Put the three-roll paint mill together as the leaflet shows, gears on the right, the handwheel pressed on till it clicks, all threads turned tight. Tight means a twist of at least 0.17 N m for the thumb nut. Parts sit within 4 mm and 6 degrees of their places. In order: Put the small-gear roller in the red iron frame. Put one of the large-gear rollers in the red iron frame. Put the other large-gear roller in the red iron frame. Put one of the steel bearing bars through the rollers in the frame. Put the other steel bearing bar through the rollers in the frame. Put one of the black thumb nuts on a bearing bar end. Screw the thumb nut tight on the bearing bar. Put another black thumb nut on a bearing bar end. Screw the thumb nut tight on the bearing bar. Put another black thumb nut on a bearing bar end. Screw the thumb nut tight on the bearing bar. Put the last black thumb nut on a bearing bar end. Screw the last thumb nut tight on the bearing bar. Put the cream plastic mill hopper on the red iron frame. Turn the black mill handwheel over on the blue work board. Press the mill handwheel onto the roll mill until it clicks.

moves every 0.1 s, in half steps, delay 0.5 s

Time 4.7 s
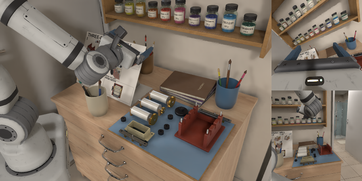C534 R492578434546507589579542456110e394513382

hold
R500504502491500502500
R501508506478500507500
R501512513462500512500
R501516515448498512500
R501518515439498512500
R502518517437496514500
R503518521438494512500
R504520526438490508500
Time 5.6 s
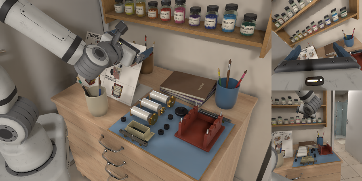C534 R492579435545523586577538449110e389514382

R503520530438486502500
R506520536437480497500
R509520539440480494500
R510516535450482494500
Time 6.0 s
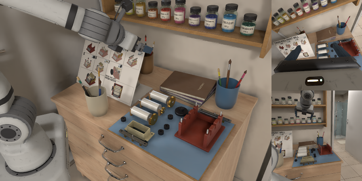C534 R492584439539563567577518439110e385514379

R507510524465486494500
R502504511482492496500
hold
hold
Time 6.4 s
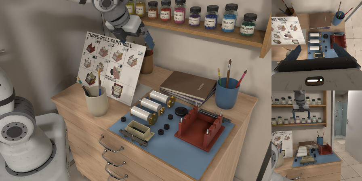C534 R494588447534587537585489448110e396513380

hold
R500504500
R500514500e502514500
R500530500e500532500
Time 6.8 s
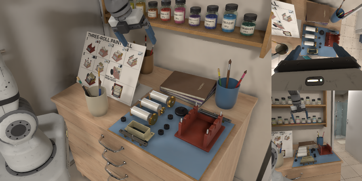C534 R494589451535591525587478456110e401513383

R500544500e500542500
R500550500e502542500
R500550500e501540502
R500542500e500540500
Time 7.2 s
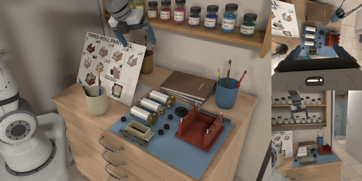C534 R494590451534591525587479456110e401514384

R500538500e500540500
R500532500e498540500
R500518500e499534498
hold
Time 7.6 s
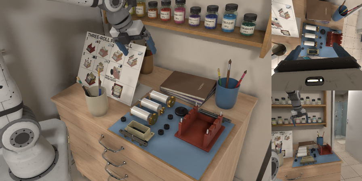C534 R494600451534591525587479456110e401521384

hold
hold
hold
R500506500500502500492
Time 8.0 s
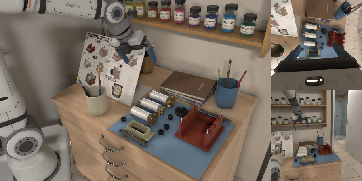C534 R494608451534591525587479456110e401530384

R503528505501504504500
R503554511500506508500
R506582520501510513500
R507602524501512515500
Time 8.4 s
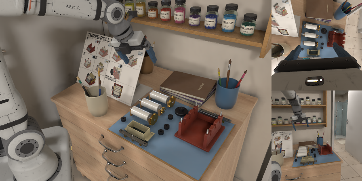C534 R494607451534591525587479456110e401532383

R508616527500514516500
R508618527500514516500
R506616526500514516500
R505608524500514516500
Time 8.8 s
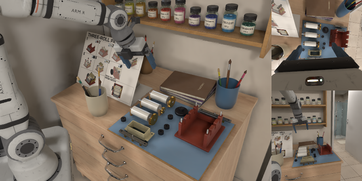C534 R495618453530592524586484452102e407532388

R504590519499512512500
R503566513500508508500
R502534507501504504500
R501510502
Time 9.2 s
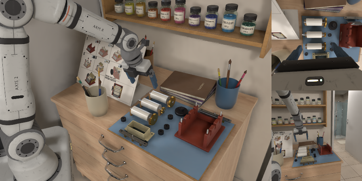C534 R497644459521596520582494443102e423536400

hold
hold
R501512502
R505524505
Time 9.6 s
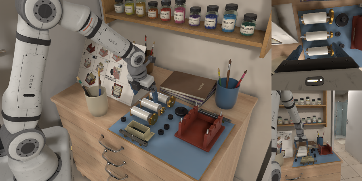C534 R497658462515597519578500438102e432540407

R506536508500498500500
R506540508
R506536508
R505530505
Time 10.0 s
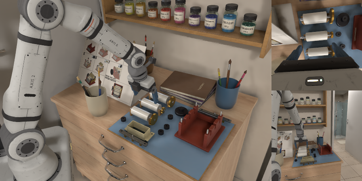C534 R497659462515597519578500438102e433541408

R503524505
R503518503
R501508502
R500502500
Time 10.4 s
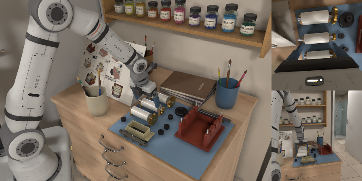C534 R499667464515597519579500438102e438544411

hold
R500500500500500500460
R500500500500500500460
R500500500500500500460
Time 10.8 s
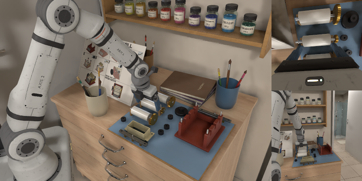C534 R500672465515597519579500438102e441547414

R500500500500500500460
R500500500500500500490
R500500500500500500490
R500500500500500500490
hold
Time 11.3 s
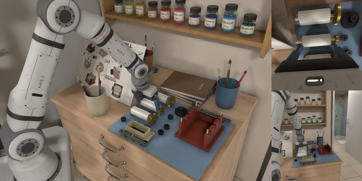C534 R499672465515597519579500438098e441547414

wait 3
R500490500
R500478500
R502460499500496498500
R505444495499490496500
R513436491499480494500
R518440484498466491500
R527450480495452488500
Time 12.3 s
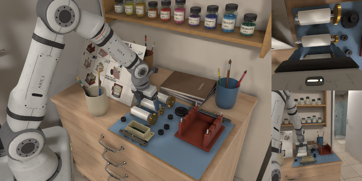C534 R499671465515597519579500438092e440546414

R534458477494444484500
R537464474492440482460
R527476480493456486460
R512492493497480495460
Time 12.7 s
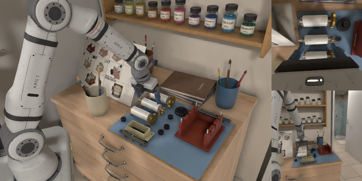C534 R501659463516597520585497448093e435542408

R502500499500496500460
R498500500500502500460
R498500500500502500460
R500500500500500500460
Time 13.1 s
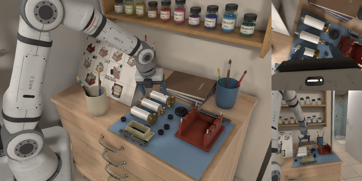C534 R508651459518596523597486483082e434540404

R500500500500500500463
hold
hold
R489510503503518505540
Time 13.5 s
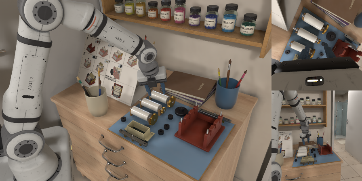C534 R509650458518596523598483491045e434540404

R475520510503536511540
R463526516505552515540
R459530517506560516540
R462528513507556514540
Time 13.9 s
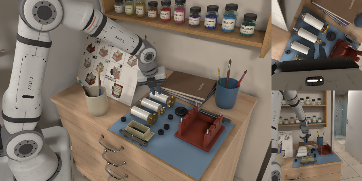C534 R509650458518596523598483491005e434540404

R469522511505544512540
R482512506502524507540
R495504503500508502540
R500500500500502500540
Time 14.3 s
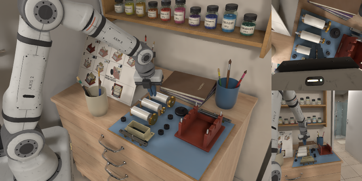C534 R503654460517596521592492461013e433541406

R500498500500500500540
R500498500500500500539
hold
hold
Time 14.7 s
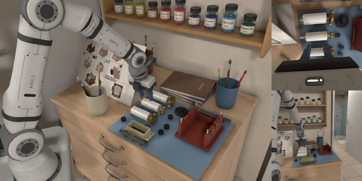C534 R498658462516597519579499438049e433541408

hold
hold
R502512500
R503526503
